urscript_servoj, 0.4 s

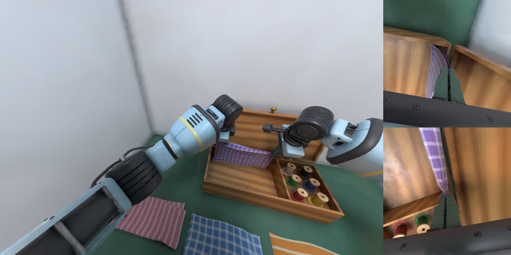R joints 90 60 -63 110 64 -91 -30, 532 -344 154, 32 -9 -94, 91 -24 33, 2. L joints 94 -17 -55 54 36 -94 131, 600 -127 159, 33 -9 -94, 91 -24 34, 2. Torso joints 430. Base. Head 0 38. Camera 188 0 552, 79 0 -62, 0 -100 0
servoj([1.5785, 1.0444, -1.0937, 1.9265, 1.1165, -1.5849, -0.5225]) # right
rq_move(251) # right
servoj([1.6487, -0.2941, -0.9605, 0.9497, 0.6218, -1.6357, 2.2808]) # left
rq_move(251) # left
set_torso([0.430])
set_base([0.000, 0.000, 0.0000])
set_head([-0.0018, 0.6632])

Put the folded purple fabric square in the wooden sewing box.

servoj([1.5372, 1.0558, -1.1054, 1.9533, 1.0857, -1.5552, -0.4904]) # right
rq_move(250) # right
servoj([1.6037, -0.2804, -0.9759, 0.9765, 0.6005, -1.6169, 2.2903]) # left
rq_move(255) # left
set_base([0.000, 0.000, -0.0002])
set_head([-0.0038, 0.6629])
